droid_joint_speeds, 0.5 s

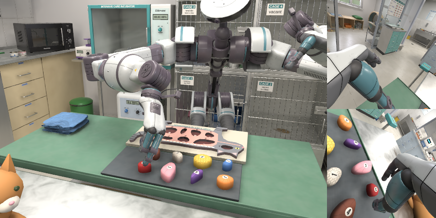R joints 117 53 -78 102 50 -71 28, 861 -285 68, 11 -32 -94, 95 31 0, 40, tips 22 16 153, 21 99 154, 9 54 92. L joints 96 61 -29 143 46 -103 121, 650 252 311, 61 -43 -66, -61 -79 -5, 119, tips 21 13 152, 30 -130 154, 6 -130 154. Torso joints 270. Camera 1588 -154 473, -94 -9 -33, -10 99 0

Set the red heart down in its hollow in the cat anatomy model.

[-0.06, 0.00, 0.00, 0.00, -0.05, 0.06, 0.03, 0.76, -0.001, 0.016, 0.000, 0.001, -0.015, 0.000, 0.000, 0.000, 0.000, 0.00, 0.00, 0.00, 0.00, 0.00, 0.00, 0.00, 0.00, 0.000, 0.000, 0.000, 0.000, 0.000, 0.000, 0.000, 0.000, 0.000, 0.000]
